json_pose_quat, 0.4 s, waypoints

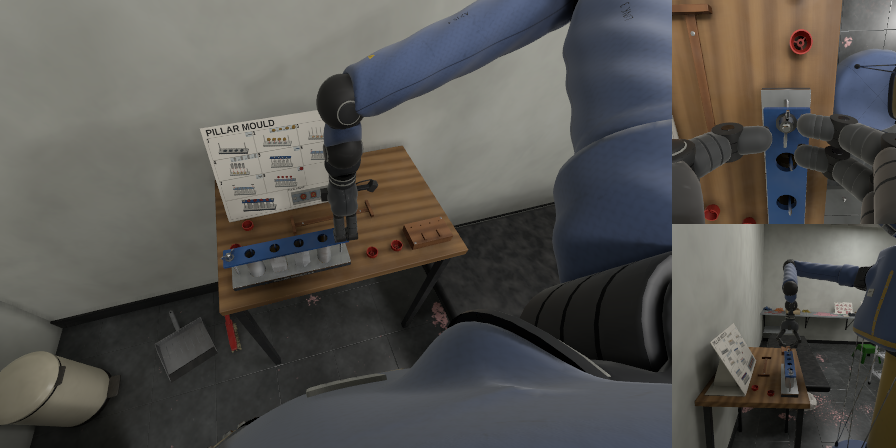R 547 -222 144, 1 0 -100, -98 21 -1, 20, tips 0 -22 159, 15 20 160, -15 21 160. Head -22 53. Camera 124 -35 785, 55 -22 -81, -38 -92 0
{"arm": {"position": [0.547, -0.222, 0.144], "rotation": [0.003, -0.629, 0.777, -0.003], "gripper": 0.020, "thumb": [0.000, -0.022, 0.159], "index": [0.015, 0.020, 0.160], "middle": [-0.015, 0.021, 0.160]}, "head": [-0.390, 0.932]}

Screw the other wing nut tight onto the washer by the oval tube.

{"arm": {"position": [0.547, -0.222, 0.121], "rotation": [0.003, -0.631, 0.776, -0.002], "index": [0.015, 0.021, 0.160]}}
